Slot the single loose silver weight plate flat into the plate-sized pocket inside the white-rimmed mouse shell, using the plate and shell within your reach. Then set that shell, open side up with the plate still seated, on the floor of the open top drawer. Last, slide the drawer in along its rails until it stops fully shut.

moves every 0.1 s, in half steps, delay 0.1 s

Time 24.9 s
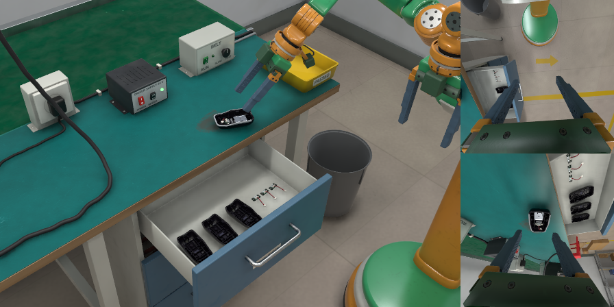C543 R507686493443581484528500404065e577622534 L592658431500600500567499426080e626612396

hold
R504500499500500500500
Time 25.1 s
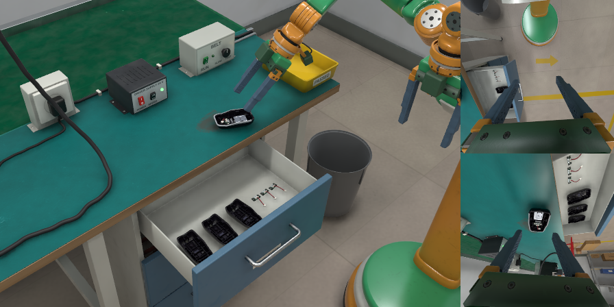C543 R507686492444581482530500405065e577622534 L592658431500600500567499426080e626612396

R504500499
R502500500
R497512496500502500500
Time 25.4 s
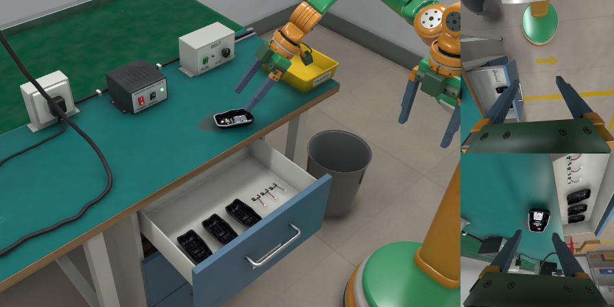C543 R507686492444581482530500405065e577622534 L592658431500600500567499426080e626612396

R491526495500506500500
R489532496500506500500
